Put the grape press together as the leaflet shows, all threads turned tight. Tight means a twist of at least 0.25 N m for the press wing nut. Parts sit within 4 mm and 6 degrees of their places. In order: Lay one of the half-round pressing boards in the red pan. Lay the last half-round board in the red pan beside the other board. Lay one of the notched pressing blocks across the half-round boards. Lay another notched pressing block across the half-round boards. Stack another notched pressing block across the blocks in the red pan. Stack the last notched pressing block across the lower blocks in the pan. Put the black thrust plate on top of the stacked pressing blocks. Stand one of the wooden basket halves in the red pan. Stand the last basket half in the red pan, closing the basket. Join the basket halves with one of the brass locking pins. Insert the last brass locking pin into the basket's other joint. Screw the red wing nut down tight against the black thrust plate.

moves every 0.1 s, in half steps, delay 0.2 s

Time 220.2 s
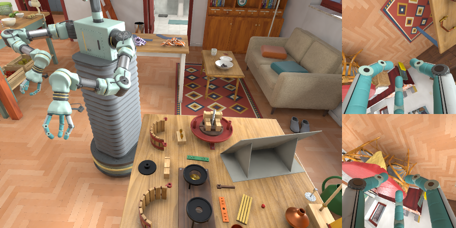C537 R283679527448580468562509422040t500466646i520511647m477514646e255615580 L389658413496583444597491479040t500535647i519489646m477487646e441637487

B548490557
B551490560
B554490562
B556489564
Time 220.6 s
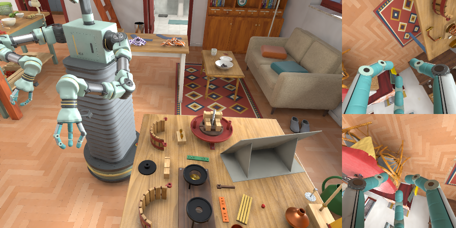C537 R285679497454580461573509432040t500466646i520511647m477514646e250615545 L407658400504583444599491494040t500535647i519489646m477487646e448637481

B557489567
B558488568
B559488569
B559488569
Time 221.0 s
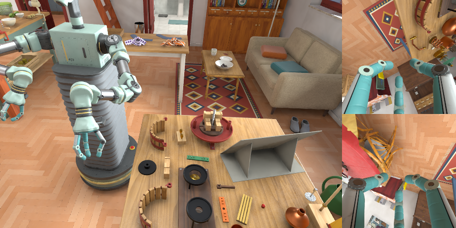C537 R294679461461580454584509446040t500466646i520511647m477514646e251615502 L431659387514583446599491512040t500535647i519489646m477487646e457637475

B559489570
B559489569
B559489568
B557489567
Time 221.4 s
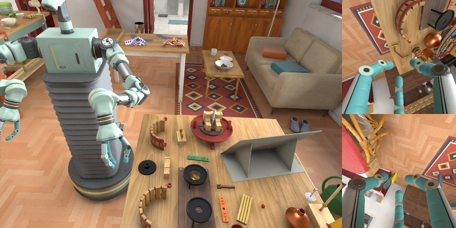C537 R310679425471580447593509464040t500466646i520511647m477514646e260614457 L459658380525583450595491531040t500535647i519489646m477487646e467637471

B556489565
B554489563
B552489561
B549490558
